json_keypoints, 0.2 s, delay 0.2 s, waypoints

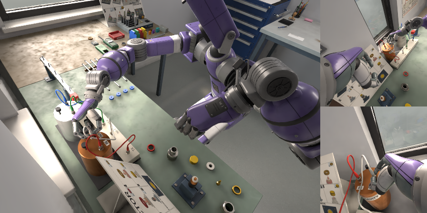R 712 105 159, -11 79 -60, 99 14 0, 2, tips 19 35 107, 18 58 109, 6 45 63, -10 43 55. L 468 305 332, -2 -14 -99, -99 14 0, 13, tips 17 -27 106, 18 -66 108, 7 -43 74, -10 -40 66. Base. Camera 713 503 720, -38 -57 -73, -88 45 11
{"right": {"points": [724.7, 9.4, 231.3, 700.9, 103.1, 159.4, 722.2, 106.2, 159.5], "thumb": [18.7, 34.9, 106.5], "index": [18.2, 58.1, 108.6], "middle": [6.4, 44.8, 62.6], "ring": [-10.5, 43.3, 55.5]}, "left": {"points": [470.1, 321.5, 450.9, 451.7, 307.2, 332.0, 483.9, 302.5, 332.1], "thumb": [17.5, -27.2, 106.0], "index": [17.8, -66.2, 107.5], "middle": [6.6, -43.3, 74.0], "ring": [-10.2, -40.0, 65.7]}, "base": [0.0, 0.0, 0.000]}

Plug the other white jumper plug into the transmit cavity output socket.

{"right": {"points": [723.2, 9.2, 229.3, 701.7, 103.2, 157.2, 721.5, 106.1, 157.7], "thumb": [18.2, 43.8, 102.1], "index": [20.8, 46.6, 100.6], "middle": [6.5, 44.6, 62.8], "ring": [-10.7, 42.4, 56.3]}, "left": {"points": [469.9, 320.3, 450.3, 451.5, 305.9, 331.5, 482.5, 301.4, 331.4], "thumb": [17.4, -27.1, 106.0], "index": [17.7, -65.3, 107.3], "middle": [6.6, -43.3, 74.1], "ring": [-10.2, -39.8, 65.1]}, "base": [-0.5, -0.3, 0.000]}
